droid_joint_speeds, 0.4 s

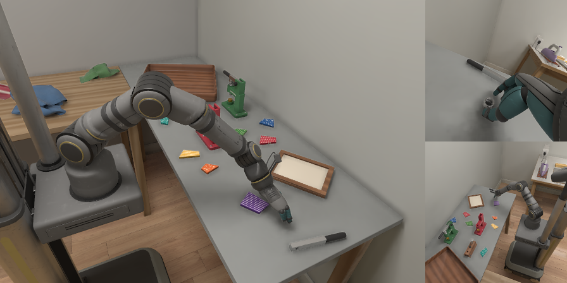R joints 37 47 16 91 95 -37 -33, 546 -301 828, 42 -6 -91, -13 -99 0, 21, tips 13 16 105, 13 63 106, 6 36 62. Torso joints 515. Base. Camera 106 -688 1473, 36 73 -58, 90 -43 3

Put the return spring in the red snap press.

[-0.01, 0.01, 0.00, -0.01, 0.00, 0.00, 0.01, 0.73, 0.000, 0.000, 0.000, 0.000, 0.000, 0.000, 0.000, 0.000, 0.000, 0.000, 0.000, 0.000, 0.000]
